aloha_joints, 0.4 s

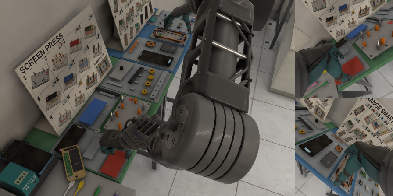R joints -67 -6 23 136 40 -39 -33, 158 -339 91, 0 0 -100, 100 0 0, 96, tips 15 -12 123, 21 106 124, 4 106 125, -13 107 122. L joints -15 83 -53 121 -29 -30 99, 266 345 42, 1 0 -100, -97 22 -1, 44, tips 15 -6 124, 16 -87 126, 6 -43 74, -10 -40 66. Torso joints 566. Base. Camera 83 781 801, 13 -67 -73, -98 -21 2
[-0.258, 1.451, -0.929, 2.112, -0.506, -0.532, 1.728, 0.46, 0.015, -0.006, 0.124, 0.016, -0.087, 0.126, 0.006, -0.043, 0.074, -0.010, -0.040, 0.066, -1.161, -0.104, 0.406, 2.381, 0.702, -0.683, -0.581, 1.00, 0.015, -0.012, 0.123, 0.021, 0.106, 0.124, 0.004, 0.106, 0.125, -0.013, 0.107, 0.122, 0.566, 0.000, 0.000, 0.000]

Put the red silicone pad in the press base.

[-0.271, 1.471, -0.924, 2.102, -0.536, -0.522, 1.782, 0.45, 0.015, -0.006, 0.124, 0.016, -0.087, 0.126, 0.006, -0.044, 0.074, -0.010, -0.040, 0.065, -1.161, -0.105, 0.405, 2.381, 0.701, -0.683, -0.581, 1.00, 0.015, -0.012, 0.123, 0.021, 0.106, 0.124, 0.004, 0.106, 0.125, -0.013, 0.107, 0.122, 0.566, 0.000, 0.000, 0.000]
